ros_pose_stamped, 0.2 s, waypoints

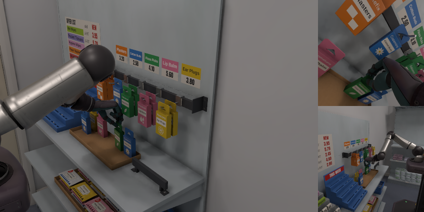R 580 199 118, 37 -27 -89, 92 -3 39, 1, tips 15 38 124, 24 53 125, 7 53 125, -10 40 66, -21 39 60. Base. Camera -1 -759 642, 60 71 -37, 77 -64 1
pose: {position: {x: 0.5800, y: 0.1994, z: 0.1177}, orientation: {x: 0.716, y: 0.657, z: 0.047, w: 0.231}}
gripper: {position: 0.0007}
thumb: {thumb_x: 0.0148, thumb_y: 0.0376, thumb_z: 0.1244}
index: {index_x: 0.0237, index_y: 0.0535, index_z: 0.1254}
middle: {middle_x: 0.0067, middle_y: 0.0533, middle_z: 0.1255}
ring: {ring_x: -0.0099, ring_y: 0.0404, ring_z: 0.0658}
little: {little_x: -0.0210, little_y: 0.0390, little_z: 0.0597}
base: {forward: 0.0000, left: 0.0000, turn_left: 0.000}

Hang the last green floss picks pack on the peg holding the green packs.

pose: {position: {x: 0.5801, y: 0.1994, z: 0.1176}, orientation: {x: 0.716, y: 0.657, z: 0.047, w: 0.231}}
gripper: {position: 0.0000}
thumb: {thumb_x: 0.0158, thumb_y: 0.0507, thumb_z: 0.1204}
index: {index_x: 0.0227, index_y: 0.0495, index_z: 0.1234}
middle: {middle_x: 0.0057, middle_y: 0.0473, middle_z: 0.1225}
ring: {ring_x: -0.0099, ring_y: 0.0404, ring_z: 0.0628}
little: {little_x: -0.0210, little_y: 0.0390, little_z: 0.0568}
